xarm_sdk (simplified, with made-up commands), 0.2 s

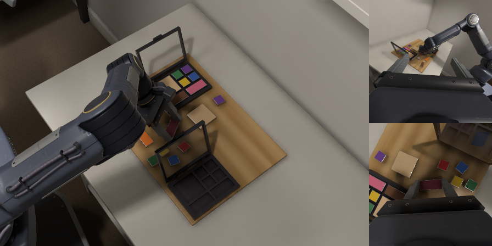R 564 -81 28, 35 -40 -85, -76 -65 -1, 58. L 364 253 320, 47 -84 -26, -80 -53 27, 110. Base. Camera 259 -639 1110, 27 44 -86, 87 -49 3
right.set_servo_cartesian([564.4, -80.6, 27.9, -179.6, -31.9, -49.7])
right.set_gripper_position(449)
left.set_servo_cartesian([363.8, 252.7, 320.4, 133.1, -67.9, -11.9])
left.set_gripper_position(850)
base.move(0.0, 0.0, 0.0)

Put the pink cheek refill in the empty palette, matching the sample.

right.set_servo_cartesian([564.4, -80.5, 32.0, -179.7, -31.9, -49.9])
right.set_gripper_position(425)
left.set_servo_cartesian([363.8, 252.6, 320.5, 133.3, -68.0, -12.1])
base.move(0.1, 0.0, 0.0)
